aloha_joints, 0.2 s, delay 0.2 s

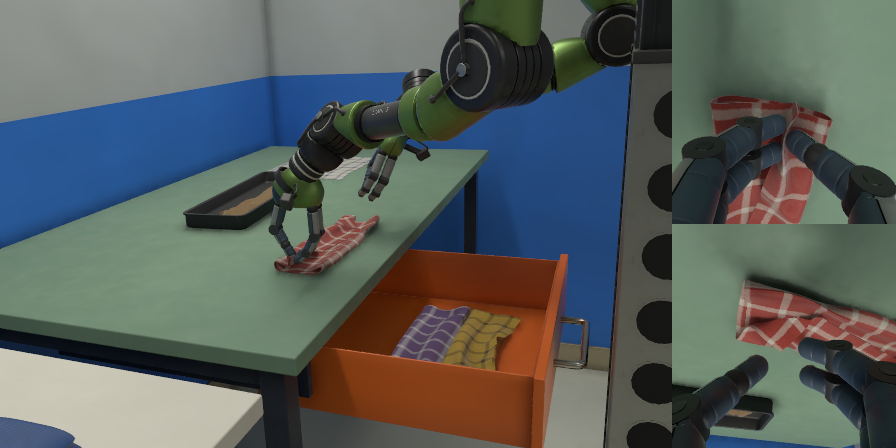R joints -11 -24 105 -46 -52 -76, 422 -212 887, 43 15 -89, -44 90 -7, 22, tips 0 -20 146, 12 19 146, -12 18 146. L joints -32 -4 83 -37 -46 -123, 461 49 834, 10 0 -99, 99 11 10, 0, tips 0 10 146, 12 -7 148, -12 -6 148. Torso joints 789. Base. Camera -48 1023 1204, 39 -88 -28, -92 -39 -5
[-0.555, -0.071, 1.443, -0.652, -0.801, -2.143, 0.00, 0.000, 0.010, 0.146, 0.012, -0.007, 0.148, -0.012, -0.006, 0.148, -0.187, -0.411, 1.825, -0.807, -0.912, -1.335, 0.17, 0.000, -0.020, 0.146, 0.012, 0.019, 0.146, -0.012, 0.018, 0.146, 0.789, 0.000, 0.000, 0.000]

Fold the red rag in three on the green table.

[-0.638, -0.152, 1.490, -0.832, -0.782, -1.940, 0.00, 0.000, -0.009, 0.137, 0.012, 0.009, 0.140, -0.012, 0.009, 0.140, -0.187, -0.411, 1.824, -0.807, -0.912, -1.335, 0.18, 0.000, -0.021, 0.146, 0.012, 0.019, 0.146, -0.012, 0.019, 0.146, 0.789, 0.000, 0.000, 0.000]
